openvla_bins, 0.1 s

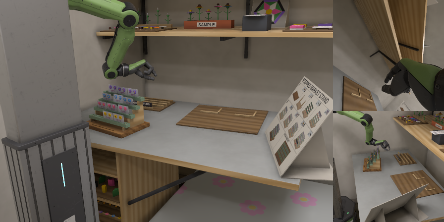R -65 -173 1627, 80 54 26, 49 -84 24, 0, tips 20 37 125, 21 60 127, 6 34 78, -10 33 67. Base. Camera 559, -3 -95 -30

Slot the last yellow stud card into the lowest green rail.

127 126 131 128 127 128 0 128 128 128 128 128 128 128 128 128 128 128 128 128 128 128
